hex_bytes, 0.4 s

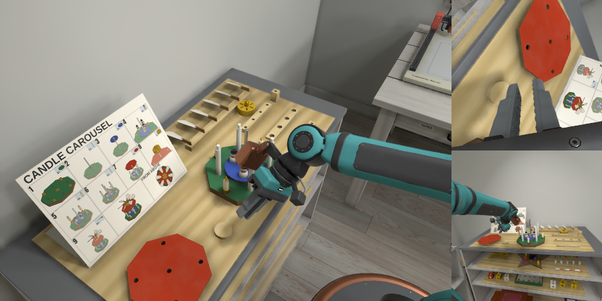R 50 684 489, -63 72 -29, -65 -70 -30, 16. Base. Camera 834, 0 70 72, 100 0 0

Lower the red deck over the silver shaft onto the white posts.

7CA6FECAC5ED74E87EDBC800800800
